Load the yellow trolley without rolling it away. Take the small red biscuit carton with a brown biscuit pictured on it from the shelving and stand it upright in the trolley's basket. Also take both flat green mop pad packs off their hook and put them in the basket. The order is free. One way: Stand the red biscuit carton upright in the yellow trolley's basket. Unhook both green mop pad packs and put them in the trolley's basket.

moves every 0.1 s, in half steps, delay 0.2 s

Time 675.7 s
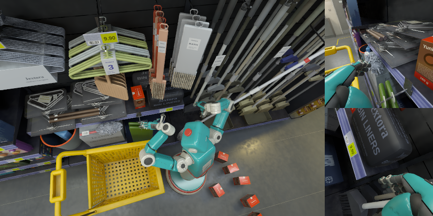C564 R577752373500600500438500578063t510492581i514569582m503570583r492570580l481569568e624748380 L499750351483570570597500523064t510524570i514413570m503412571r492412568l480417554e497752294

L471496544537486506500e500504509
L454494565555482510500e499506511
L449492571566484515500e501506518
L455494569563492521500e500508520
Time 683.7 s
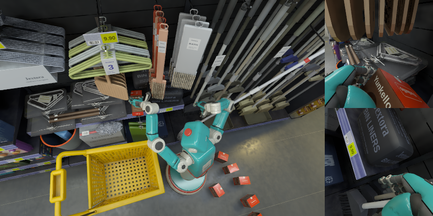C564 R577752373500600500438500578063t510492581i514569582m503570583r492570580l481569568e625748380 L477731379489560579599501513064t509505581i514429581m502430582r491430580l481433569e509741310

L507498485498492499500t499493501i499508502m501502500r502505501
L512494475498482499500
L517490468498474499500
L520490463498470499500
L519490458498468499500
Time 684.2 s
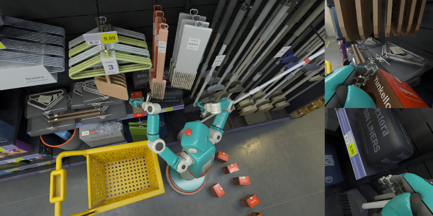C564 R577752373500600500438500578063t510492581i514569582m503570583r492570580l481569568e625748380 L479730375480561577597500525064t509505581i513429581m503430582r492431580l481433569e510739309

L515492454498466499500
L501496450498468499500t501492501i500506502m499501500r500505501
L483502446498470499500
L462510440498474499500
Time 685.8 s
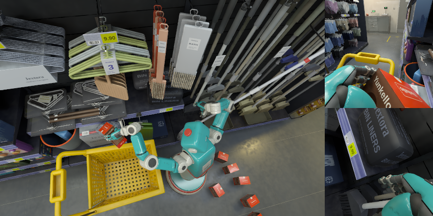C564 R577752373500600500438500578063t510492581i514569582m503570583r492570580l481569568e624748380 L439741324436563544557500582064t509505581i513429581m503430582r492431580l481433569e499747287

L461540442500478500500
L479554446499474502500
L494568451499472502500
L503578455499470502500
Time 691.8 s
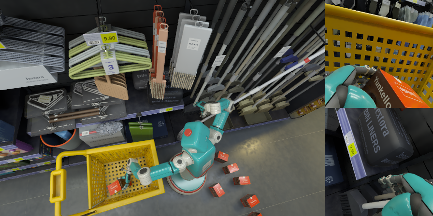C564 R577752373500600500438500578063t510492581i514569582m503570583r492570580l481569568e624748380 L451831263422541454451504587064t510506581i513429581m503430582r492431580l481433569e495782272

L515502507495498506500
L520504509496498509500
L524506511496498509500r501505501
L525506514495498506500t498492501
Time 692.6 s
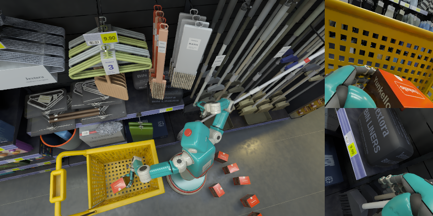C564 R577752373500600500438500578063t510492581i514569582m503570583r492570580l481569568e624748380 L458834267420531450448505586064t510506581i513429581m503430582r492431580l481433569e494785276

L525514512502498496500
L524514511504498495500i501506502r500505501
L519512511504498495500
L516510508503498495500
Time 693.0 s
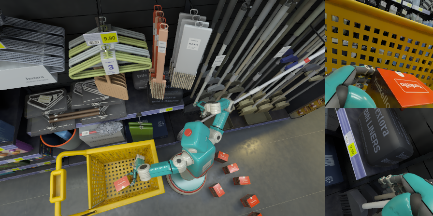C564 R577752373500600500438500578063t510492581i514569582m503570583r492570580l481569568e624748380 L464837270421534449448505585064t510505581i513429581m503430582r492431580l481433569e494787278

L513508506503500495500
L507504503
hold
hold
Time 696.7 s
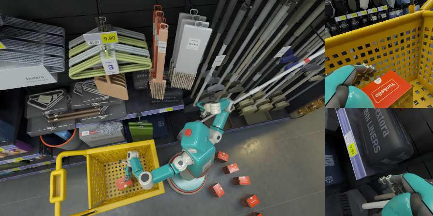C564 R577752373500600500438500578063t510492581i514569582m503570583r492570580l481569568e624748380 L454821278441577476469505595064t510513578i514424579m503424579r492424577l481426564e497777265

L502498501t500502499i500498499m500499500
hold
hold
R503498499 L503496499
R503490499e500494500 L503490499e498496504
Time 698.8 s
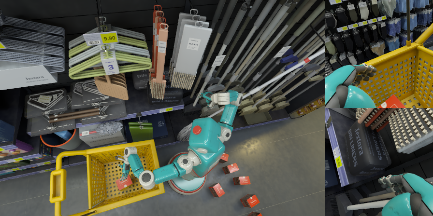C564 R577720372500600501438499578063t510492581i514569582m503570583r492570580l481569568e625718377 L454789278440577477470505595064t510514578i514424578m503424579r492424577l481425563e499749265

R503462499e498466499 L503460499e502466505
R503462499e498466499 L504460500e502466505
R503462499e498466499 L504460502e501466507
R504460500e498466499 L502460501e501466507
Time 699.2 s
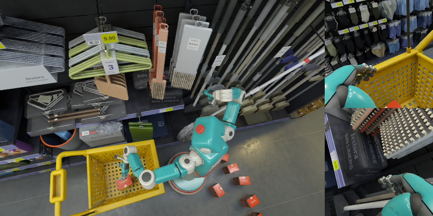C564 R577712372500600501438499578063t510492581i514569582m503570583r492570580l481569568e625710376 L454781278440577477469505595064t510514578i514424578m503424579r492424577l481425563e499741265

R504462500e498466499 L503462499e502466505
R503464499e497466501 L503462499e502466505
R503460499e497464501 L503458499e501462507
R502458501e498462499 L503458499e501460507
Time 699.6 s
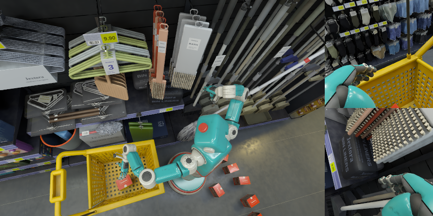C564 R577704372500600501438499578063t510492581i514569582m503570583r492570580l481569568e625702376 L454773278440577477470505595064t510514578i514424578m503424579r492424577l481425563e500733265

R503458499e498462499 L503458499e501462507
R503458499e498460499 L503456499e502464505
R503456499e498460499 L503454499e501462507
R503456499e498460499 L503454499e501460507
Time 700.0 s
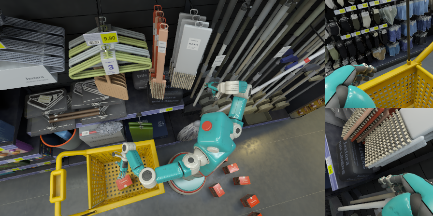C564 R577695373500600501438499578063t510492581i514569582m503570583r492570580l481569568e625693375 L454764278440577477469505595064t510514578i514424578m503424579r492424577l481425563e500725265

R502458501e498460499 L503456499e501460507
R502456501e498460499 L503456499e501460507
R503458499e498460499 L504458500e501462507
R503464499e503464499 L504462500e500466509
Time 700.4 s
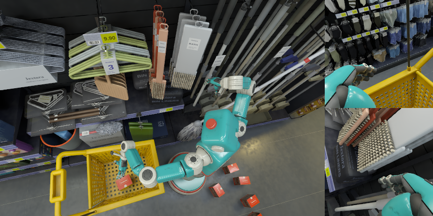C564 R577685373500600501438499578063t510492581i514569582m503570583r492570580l481569568e625684375 L454754278440577477469505595064t510514578i514424578m503424579r492424577l481425563e501716266

R503472499e504470500 L503470499e500470509
R503482499e502480501 L503480499499500497500e500482509
R502490501497500501500 L503488499
L503494499500500500500
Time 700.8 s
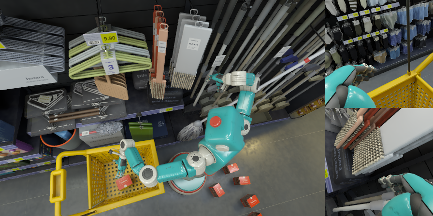C564 R577679373500600501438499578063t510492581i514569582m503570583r492570580l481569568e626677375 L454748278441577477470505595064t510514578i514424578m503424579r492424577l481425563e501709266

R504496500500500500500
hold
R503498497
hold
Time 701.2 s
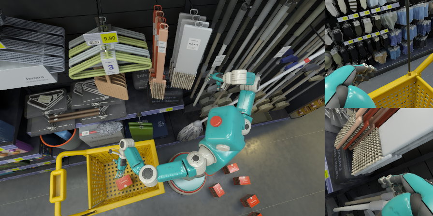C564 R577679373500600500438500578063t510492581i514569582m503570583r492570580l481569568e626677375 L454748278441577477470505595064t510514578i514424578m503424579r492424577l481425563e501709266

L504498502
L505506509505502498500
L510520522516506494500
L514538542528508491500
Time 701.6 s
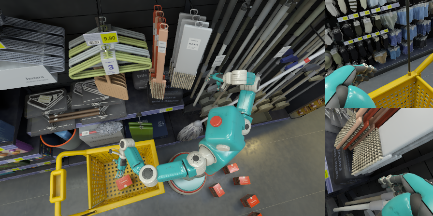C564 R577679373500600500438500578063t510492581i514569582m503570583r492570580l481569568e625677375 L454749279441578478470504595064t510514578i514424578m503424579r492424577l481425563e501709266

L522552561540510485500e499506517
L535562580551510480500e497502521
L553566600563504474500e498506523
L570566614572496468500e497508525
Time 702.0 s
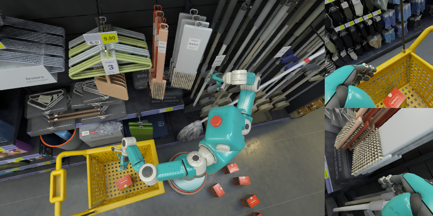C564 R577679373500600500438500578063t510492581i514569582m503570583r492570580l481569568e626677375 L458760292449586506476479595064t510514578i514424578m503424579r492424577l481425563e501710269

L588558629579486462500e498508528
L600540637583472455500e499508530
L608522638582458448500e500510533
L606502633578446441500e500508533
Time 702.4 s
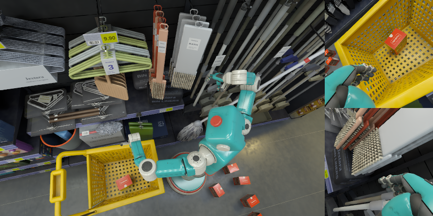C564 R577679373500600500438500578063t510492581i514569582m503570583r492570580l481569568e626677375 L476773321469580551455440566064t510514578i514424578m503424579r492424577l481425563e501712274

L594486625570432435500e501508536
L574476612558420432500e503506532
L552474592547412432500e503510537
L530482573536406433500e505508533
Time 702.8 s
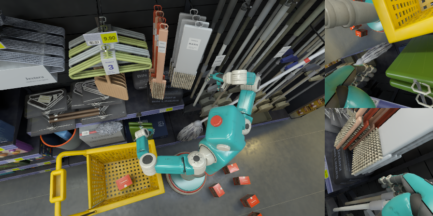C564 R577679373500600500438500578063t510492581i514569582m503570583r492570580l481569568e626677375 L495771349468560573412453500064t510514578i514424578m503424579r492424577l481425563e501713281

L510492553522402438500
L497506530511404443500
L489518510503408451500
L485526493494414460500e507506528
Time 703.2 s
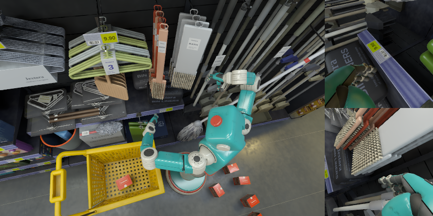C564 R577679373500600500438500578063t510492581i514569582m503570583r492570580l481569568e626677375 L498770361449567554426499432064t510514578i514424578m503424579r492424577l481425563e501714288

L487530481490424469500e508508521
L489532471487434476500e506504520
L493528468486444483500e505502518
L496520471488458488500e504502515
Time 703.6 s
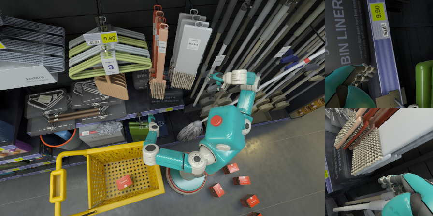C564 R577679373500600500438500578063t510492581i514569582m503570583r492570580l481569568e626677375 L495777357447583518477506403064t510514578i514424578m503424579r492424577l481425563e503715292

L499512478490472493500e503500512
L500506485495484497500e503500508
hold
hold
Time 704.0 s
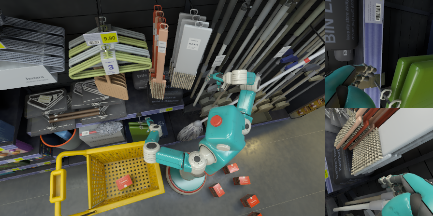C564 R577679373500600500438500578063t510492581i514569582m503570583r492570580l481569568e626677375 L494781352450587500501500400064t510514578i514424578m503424579r492424577l481425563e503715294

L500500500500500500500t500500501m500501501r500501501l500502501
L498510504t500496501i500501500m500502500r500502501
L498520508500502500500t500487504i500506502m500504501
L497530512t500499500i500502501m500501500
L494534513500502500500l500499499
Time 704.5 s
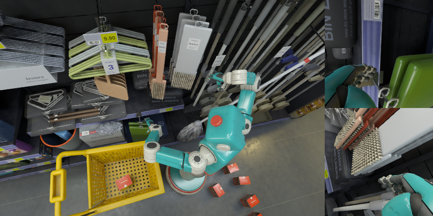C564 R577679373500600500438500578063t510492581i514569582m503570583r492570580l481569568e626677375 L494782353450587499501500400064t510512579i514425578m503425580r492425578l482428566e504717295

L493536510500504500500i500498500m500499500
L490534507l500499499
L490530502t500501500l500499499
L489524499
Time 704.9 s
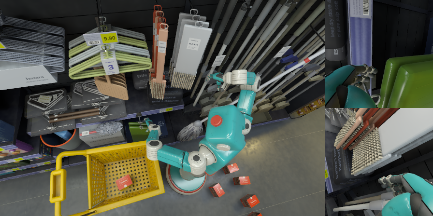C564 R577679373500600500438500578063t510492581i514569582m503570583r492570580l481569568e626677375 L492790356450587500499500400064t510512579i514426579m503426580r492426578l482429566e508723299

L492518498l499499499
L495514497l499499499
L497508497l499499499
hold
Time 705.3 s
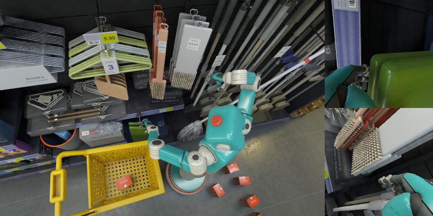C564 R577679373500600500438500578063t510492581i514569582m503570583r492570580l481569568e626677375 L490795356450587500499500400064t510512579i514426580m503426580r492426578l482431567e511727300

hold
Lt500497502i500505503m500505503r500505503l499503502
Lt500488503i500512503m500511502r500511503l500511505
Lt500488503i500513503m500512502r500511502
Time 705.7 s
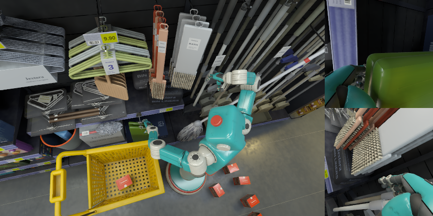C564 R577679373500600500438500578063t510492581i514569582m503570583r492570580l481569568e626677375 L489796356450587500499500400064t510512579i514426580m503426580r492426578l482431567e511727300

Lt500495501i500501500m500511500r500512500l500511503
Lt500506499i500493499m500513501r500511500l500508501
Lm500512500r500512500l500501500
Lt500493501i500506501m500499500r500502500l500498500
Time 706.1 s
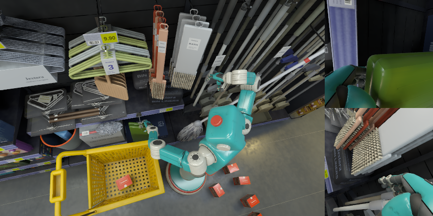C564 R577679373500600500438500578063t510492581i514569582m503570583r492570580l481569568e626677375 L489796356450587500499500400056t510503582i514435583m503439582r492439580l482443572e511727300

Lt501478502i500515502m500497500
Lt502466499i500520501m500500499
Lt501479499i500512501m500502500r500499500
Lt501483497i500509499m500505499r500503500
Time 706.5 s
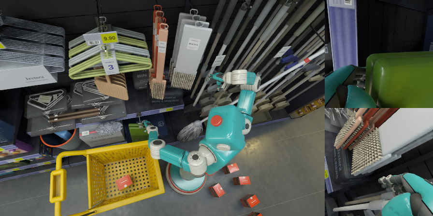C564 R577679373500600500438500578063t510492581i514569582m503570583r492570580l481569568e626677375 L489796356450587500499500400046t510497583i514440583m503442583r492444580l482442572e511727300

Lt500484497i500511499m500508499r500505500l500501500
Lt500482496i500514498m500510499r500506500l500500499
Lt500478493i500516497m500512498r500505500l500499500
Lt501475492r500505499l500501500
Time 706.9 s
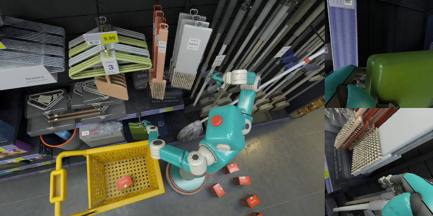C564 R577679373500600500438500578063t510492581i514569582m503570583r492570580l481569568e626677375 L489796356450587500499500400036t511490583i514445583m503445582r492444580l482443572e511727300

Lt501473491i500515497m500511498r500505499
Lt501471490i499515497r501505499l500501500
Lt501470490i499516497l500501500
hold
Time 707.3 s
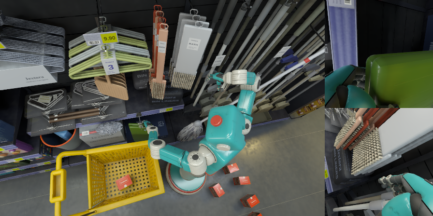C564 R577679373500600500438500578063t510492581i514569582m503570583r492570580l481569568e626677375 L489796356450587500499500400034t510491582i514447583m502447583r491446580l482444572e511727300

Lr500505500
Lt501472491i500515497m501510498
Lt501474492i500514497r500504500
Lt500476493i500513498m501509498
hold
Lt500477493i500512498m500508498
Lt499481496i500510499m500507499
L501494498t500474492i500514497m500509498r500505499
L503490499t501470490i500516497m500510498
L504488495502498501500t501468488i500518496m500513497
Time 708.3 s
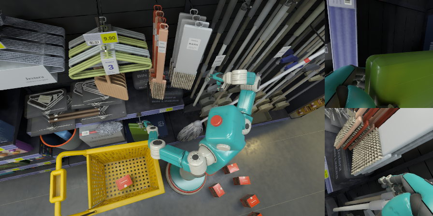C564 R577679373500600500438500578063t510492581i514569582m503570583r492570580l481569568e626677375 L489796356450587500499500400034t510491582i514447583m503447583r492447580l482444572e511727300

L504488491504496502500
L505488489504494500500
L506490487504490500500m501512497
L506494487504490502500
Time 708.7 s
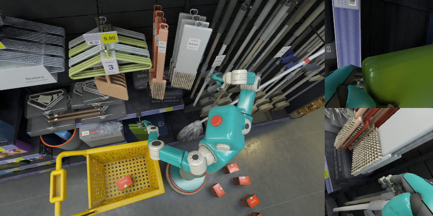C564 R577679373500600500438500578063t510492581i514569582m503570583r492570580l481569568e626677375 L490794355450587501501502400033t510491582i514448583m502447583r491447580l482444572e509726298

L505496489504492502500
L503496493
L504496495
Lt502468488
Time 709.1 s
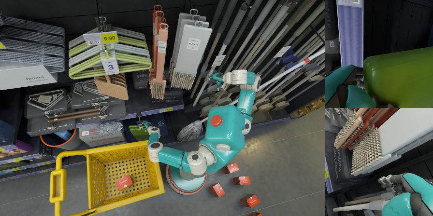C564 R577679373500600500438500578063t510492581i514569582m503570583r492570580l481569568e626677375 L490794353450586500507504400033t510491582i514448583m503447583r492447580l482444572e509727296

hold
hold
Lr501505499
L502496496502498501500
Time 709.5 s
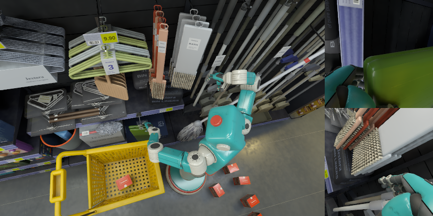C564 R577679373500600500438500578063t510492581i514569582m503570583r492570580l481569568e626677375 L491794353450586500507504400033t510491582i514448583m503447583r492447580l482444572e509727296

L503496488504496502500
L507496479508492502500
L512494470513488501500e495504478
L512492466515486500500
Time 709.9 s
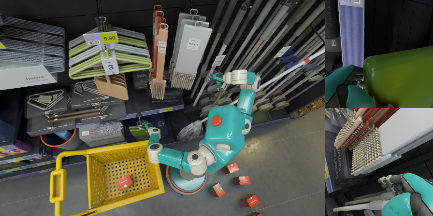C564 R577679373500600500438500578063t510492581i514569582m503570583r492570580l481569568e626677375 L491794351449586501510507401033t510491582i514448583m503447583r492447580l482444572e508727294

L511486463514486502500r500505500
L512478466513488501500
L510464469511490501500
L506452472506494501500t503468488r500505499
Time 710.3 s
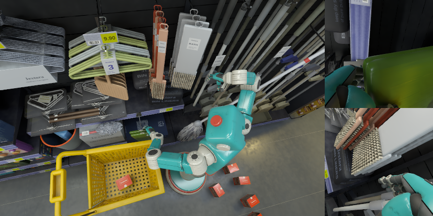C564 R577679373500600500438500578063t510492581i514569582m503570583r492570580l481569568e626677375 L493791344448585504520517403033t509491582i514448583m503447583r492447580l482444572e507727286

L503436475504498502500
L498424475
L491412476
L487406476
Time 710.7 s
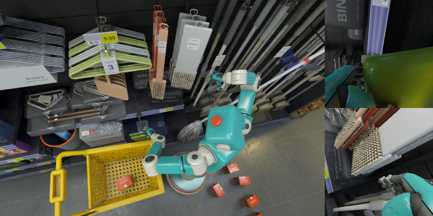C564 R577679373500600500438500578063t510492581i514569582m503570583r492570580l481569568e626677375 L494778338448585506522520405033t509491582i515448583m503447583r492447580l482444572e503720277

L483400475
L480396473498500499500
L480394473t503468488
L480394473499500502500
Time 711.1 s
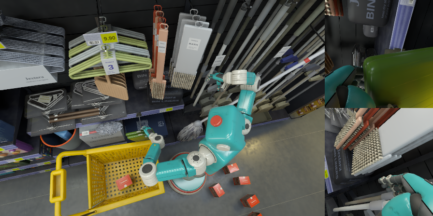C564 R577679373500600500438500578063t510492581i514569582m503570583r492570580l481569568e626677375 L490757333448585505523519405033t510491582i515448583m503447583r492447580l482444572e502709265

L480394473499500502500t504468488
L479394475
L479394475
L480396473
